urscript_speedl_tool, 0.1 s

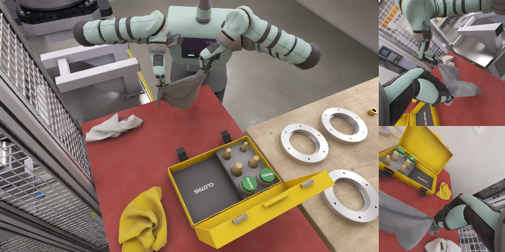R -84 574 605, 0 100 -1, -1 -1 -100, 0, tips 12 33 105, 18 41 105, 3 39 106. L 78 546 665, 0 100 0, 91 0 41, 0, tips 14 -31 105, 17 -43 105, 3 -39 105. Base. Camera 792, 2 81 59, 100 -3 0

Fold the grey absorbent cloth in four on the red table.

speedl(in_tool([0.047, -0.049, 0.082, 0.04, 0.02, -0.07]), a=5) # right
rq_move(255) # right
set_thumb([0.000, 0.000, 0.000]) # right
set_index([0.000, 0.000, 0.000]) # right
set_middle([0.000, 0.000, 0.000]) # right
speedl(in_tool([0.037, 0.051, 0.036, 0.02, 0.03, 0.34]), a=5) # left
rq_move(255) # left
set_thumb([0.000, 0.000, 0.000]) # left
set_index([0.000, 0.000, 0.000]) # left
set_middle([0.000, 0.000, 0.000]) # left
set_base([0.000, 0.000, 0.00])
